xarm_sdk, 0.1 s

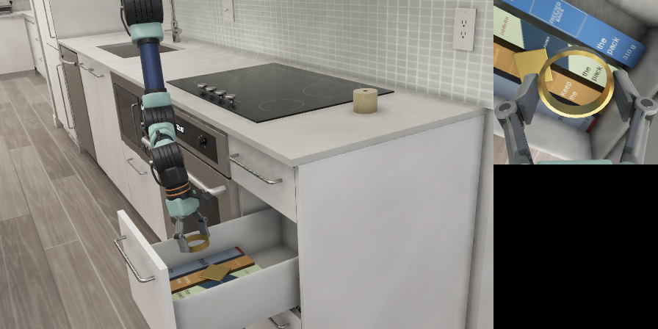R 469 -7 678, 18 15 -97, 62 -78 -1, 73. Base. Camera 1676 -208 1347, -90 27 -36, 31 95 -7
arm.set_servo_cartesian([468.6, -7.5, 678.0, -179.7, -13.8, 38.6])
arm.set_gripper_position(645)
base.move(0.0, 0.0, 0.0)

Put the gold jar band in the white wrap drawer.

arm.set_servo_cartesian([459.6, -21.4, 627.0, -180.0, -10.8, 36.2])
arm.set_gripper_position(497)
